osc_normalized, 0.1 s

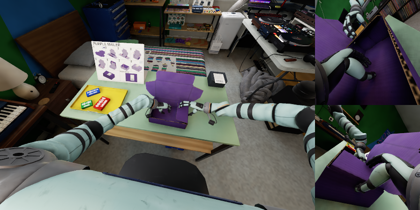R 462 -88 86, 2 56 -83, 31 79 54, 67, tips 11 -2 104, 18 77 105, 3 78 105. L 472 25 20, 7 -26 -96, -37 89 -27, 23, tips 13 -21 104, 18 -57 106, 3 -57 105. Base. Head 10 52. Camera 90 11 641, 57 11 -82, 17 -98 -1

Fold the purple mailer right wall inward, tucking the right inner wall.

[0.001, 0.004, -0.027, -0.059, -0.066, 0.028, -0.47, -0.006, -0.006, 0.000, 0.000, -0.037, 0.000, -0.006, -0.031, -0.005, 0.000, 0.000, 0.000, 0.000, 0.000, 0.000, 0.22, 0.000, 0.000, 0.000, 0.000, 0.000, 0.000, 0.000, 0.000, 0.000, 0.000, 0.000, 0.000, 0.000, 0.000]
